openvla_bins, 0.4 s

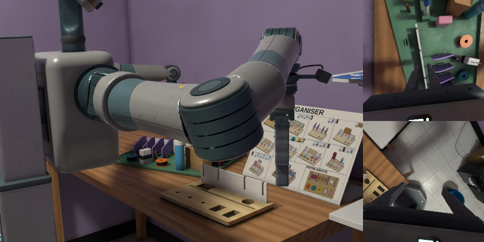R 212 102 949, 5 98 20, -19 20 -96, 128. L -35 41 2027, 4 98 19, -54 19 -82, 24. Base. Camera 1269, -4 -98 -20

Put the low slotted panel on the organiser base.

128 128 128 128 128 128 255 128 137 131 128 128 128 48 128 128 128
